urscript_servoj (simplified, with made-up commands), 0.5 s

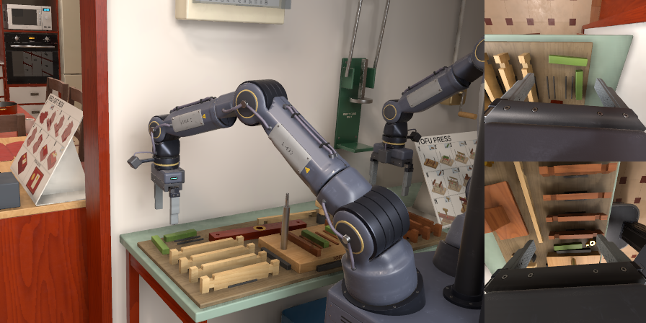R joints -7 20 -11 105 -19 56 94, 434 -265 953, 0 0 -100, -100 -4 0, 110. L joints 2 53 -25 53 1 71 67, 611 369 913, -1 -1 -100, 100 -9 0, 109. Torso joints 499. Base. Camera -591 919 1402, 81 -53 -25, -53 -84 5
right: servoj([-0.1154, 0.3517, -0.1982, 1.8259, -0.3386, 0.9695, 1.6482])
right: rq_move(1)
left: servoj([0.0401, 0.9173, -0.4392, 0.9280, 0.0166, 1.2424, 1.1780])
left: rq_move(3)
set_torso([0.499])
set_base([0.000, 0.000, 0.0000])

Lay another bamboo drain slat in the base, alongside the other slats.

right: servoj([-0.1156, 0.3516, -0.1983, 1.8260, -0.3388, 0.9703, 1.6486])
left: servoj([0.1144, 1.0339, -0.4225, 0.8897, 0.0362, 1.1431, 1.1505])
set_base([0.000, 0.000, 0.0001])
